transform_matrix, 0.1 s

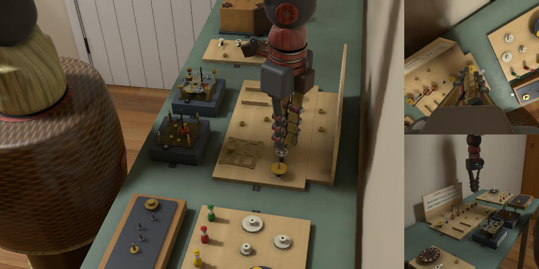R 560 -110 108, -1 0 -100, -61 -79 1, 12. Camera 499 -851 744, -10 76 -64, 100 6 -8
matrix: 0.793 -0.609 -0.013 0.560 -0.609 -0.793 0.001 -0.110 -0.011 0.007 -1.000 0.108; gripper: 0.012

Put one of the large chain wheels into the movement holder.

matrix: 0.794 -0.608 -0.005 0.559 -0.608 -0.794 -0.002 -0.110 -0.003 0.005 -1.000 0.077
